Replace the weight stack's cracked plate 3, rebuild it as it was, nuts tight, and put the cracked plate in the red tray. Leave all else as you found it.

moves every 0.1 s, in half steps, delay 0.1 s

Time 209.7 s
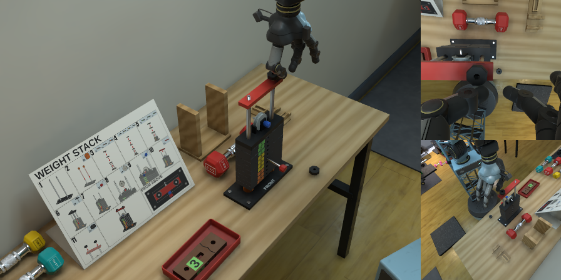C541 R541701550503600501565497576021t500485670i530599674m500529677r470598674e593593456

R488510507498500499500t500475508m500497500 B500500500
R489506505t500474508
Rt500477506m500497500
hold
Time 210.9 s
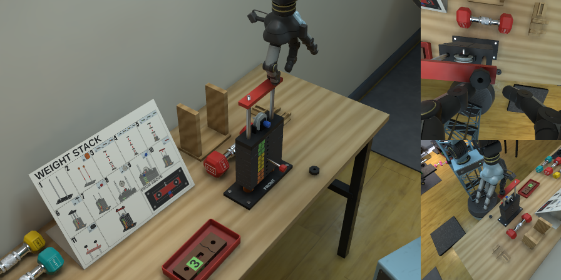C541 R539701550504600500561497579042t500465677i530620661m500530678r470620661e593593456

R471502500505500503500
R479504505505500503500
Rt500501500
hold
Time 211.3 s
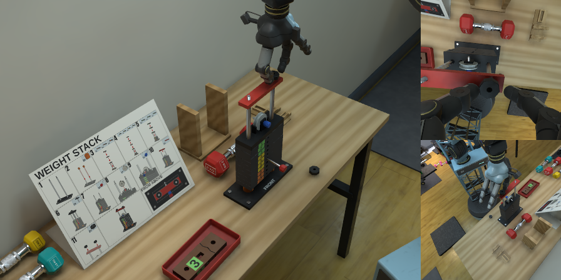C541 R534702550502600503561496579038t500470674i530621660m500531678r470621660e592594456

Rt500499501
R501500503i500500499
R493500517500488500500t500499501
R485500540500470500500t500499501i500500499
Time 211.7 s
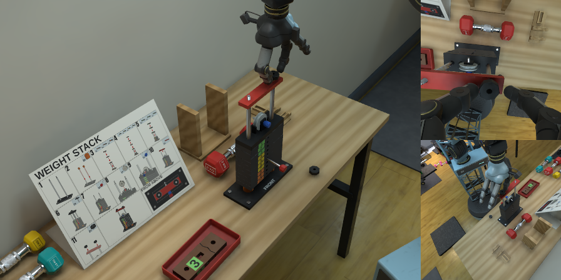C541 R534702550502600503560496580040t500468675i530620661m500531678r470621660e592593456

R484502552500458500500t500499500
R493502553500456500500
R508502546502456501500t500504499
R521502541502456501500t500507499
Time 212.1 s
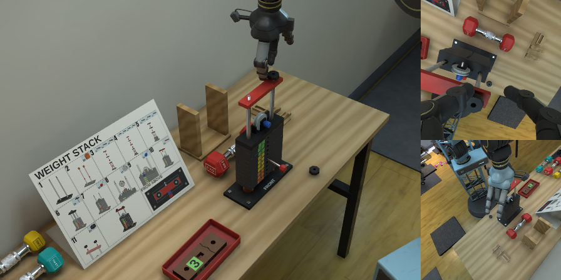C541 R530702560501600503534497594046t500461676i530621660m500531678r470621660e589597463

R535500526501456498500t500508499
R548502508501454498500t500506499
R536500486502452501500
R522500471502454501500t500498500
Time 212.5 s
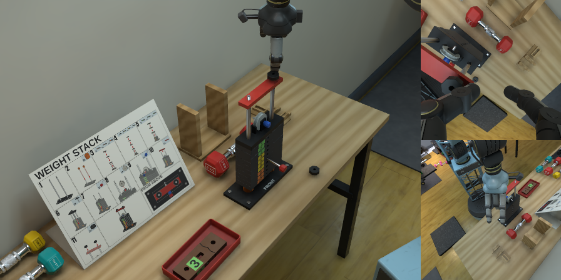C541 R537702564500600504502496600037t500471675i530621660m500531678r470621660e593598467

R508500462500456500500t500497501
R496500456500456500500t500495501
R478500457500456500500t500495501
R466500461500456500500t500495501
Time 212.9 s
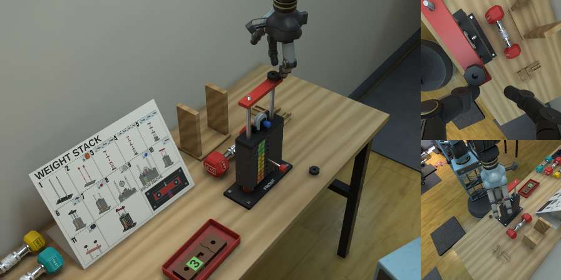C541 R538702556498600504469496595038t500470675i530621660m500531678r470621660e599593464

R453500469500458500500t500496501
R447502479500458500500
R448502494500458500500
R454500508500458500500t500502500
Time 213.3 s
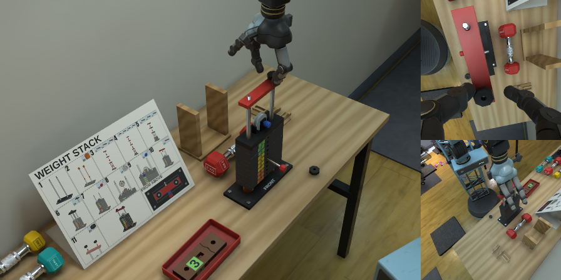C541 R527702550497600503436496577046t500462677i530621660m500531678r470621660e598594464

R464498521500458500500t500504499
R475500534500456500500t500507499
R492500540502456501500t500508498
R516500544503456499500t500508498
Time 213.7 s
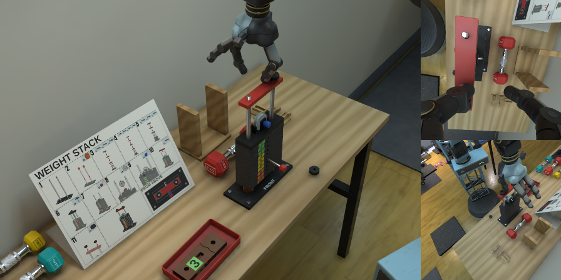C541 R519702553497600501418496556043t500465676i530621660m500531678r470621660e595597468

R535502533500456500500
R542504516500456500500t500496501
R539502495500454500500t500493502
R539502478500456500500t500491503
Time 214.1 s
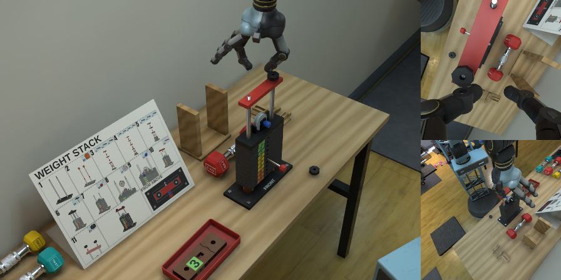C541 R527702558496600500403496523035t500473674i530621660m500531678r470621660e600597473

R532500463500456500500t500491503
R521500451500458500500t500491502
R517500461500470500500t500494501
R517500485
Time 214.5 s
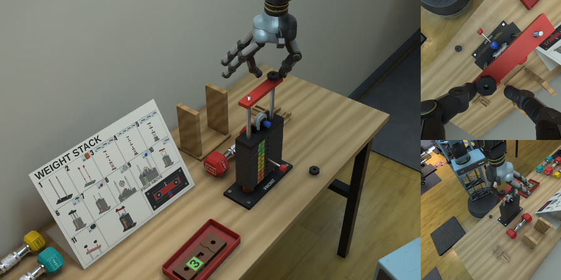C541 R532702550496600500400496493044t500464676i530621660m500531678r470621660e606593468

R516500501t500501500i500501500r500501499
R508500503t500502500i500502499r500502498
Rt500503499i500503498r500503497
hold
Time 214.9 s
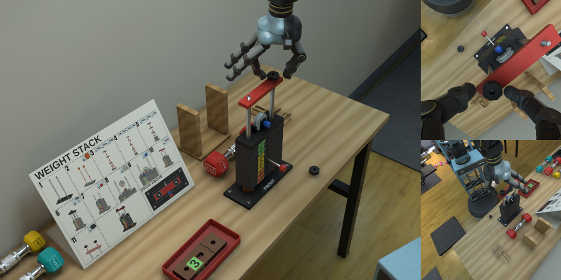C541 R534702550496600499400496493043t500465676i530623658m500531678r470622659e607593467

Rm500499500r500502498
R500500500500490500500i500501499
R498500499500478500500t500507498i500497502m500489497r500498502
R497500501500480500500t500501500i500500499m500498500r500501500
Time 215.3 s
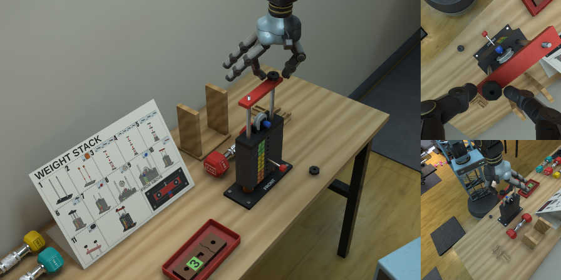C541 R534702550496600499401496488041t500466675i530624657m500530678r470624657e607593468

R497500501500490500500t500504501i500501499m500497501
Rt500505501m500503501
Rt500506500m500499500
Rt500511497i500496504m500481494r500497502
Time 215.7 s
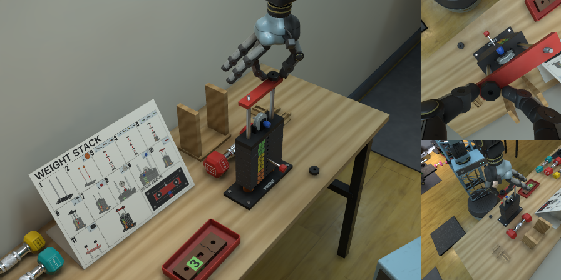C541 R533702550496600499402496481034t500471676i530625656m500528678r470625657e607593469

Rt500520492i500493506m500465485r500494505
Rt500528487i500493506m500456477r500493506
Ri500492506m500458478r500492506
Rt500528488i500492506m500457478r500492506
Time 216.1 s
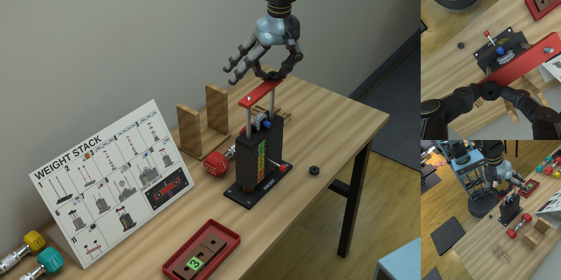C541 R533703550496600499402496481027t500474675i530619662m500524677r470619662e607593469

Ri500492506r500492506
Ri500492505r500492505
R501498498500502500500i500492505r500492505
R501498498500526500500i500492505r500492505
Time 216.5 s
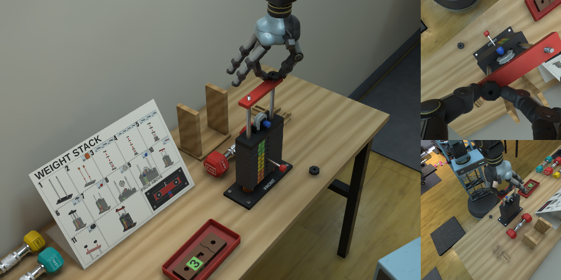C541 R533703550496600499402496481027t500474675i530609669m500524677r470609669e607593469

R501498498500560500500i500492505r500492505
R501498498500580500500i500492505r500492505
R501498498500586500500
R500498500500586500500
